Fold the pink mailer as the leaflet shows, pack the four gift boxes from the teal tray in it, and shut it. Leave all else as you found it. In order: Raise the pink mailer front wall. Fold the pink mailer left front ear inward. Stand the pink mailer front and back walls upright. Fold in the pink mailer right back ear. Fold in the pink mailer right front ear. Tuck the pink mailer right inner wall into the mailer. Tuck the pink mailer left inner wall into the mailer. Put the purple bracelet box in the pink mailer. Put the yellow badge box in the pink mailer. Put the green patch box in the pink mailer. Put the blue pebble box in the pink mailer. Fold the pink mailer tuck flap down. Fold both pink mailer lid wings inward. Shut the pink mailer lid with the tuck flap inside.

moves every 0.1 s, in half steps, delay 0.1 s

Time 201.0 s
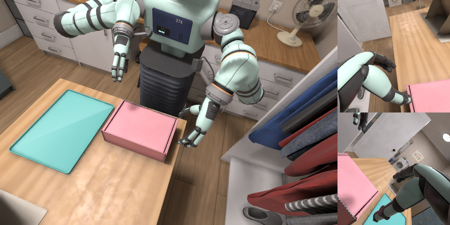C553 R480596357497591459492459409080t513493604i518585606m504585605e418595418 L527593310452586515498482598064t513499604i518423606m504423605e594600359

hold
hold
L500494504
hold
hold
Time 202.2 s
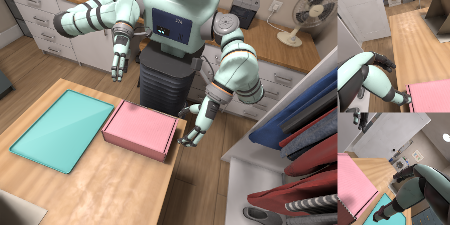C553 R480596357497591459492459409080t513493604i518585606m504585605e418595418 L527593310452586515498481598064t513499604i518423606m504423605e594600359

done
